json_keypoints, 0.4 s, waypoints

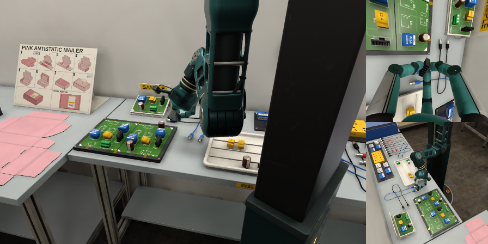R 370 -162 103, 47 -26 -84, 3 -95 31, 10, tips 0 -17 152, 10 6 151, -10 6 150. Base. Camera -211 431 534, 60 -64 -49, -73 -68 -1
{"arm": {"points": [313.4, -130.4, 204.5, 369.3, -147.7, 98.7, 370.2, -176.0, 108.0], "thumb": [0.0, -17.1, 151.9], "index": [9.8, 5.6, 150.6], "middle": [-9.8, 5.6, 150.4]}, "base": [0.0, 0.0, 0.000]}

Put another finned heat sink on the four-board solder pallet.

{"arm": {"points": [397.1, -112.1, 215.9, 431.3, -110.8, 100.4, 423.9, -129.4, 99.8], "thumb": [0.0, -5.6, 146.4], "index": [8.1, -1.2, 148.4], "middle": [-7.9, -1.8, 148.1]}, "base": [-0.1, 0.1, 0.000]}
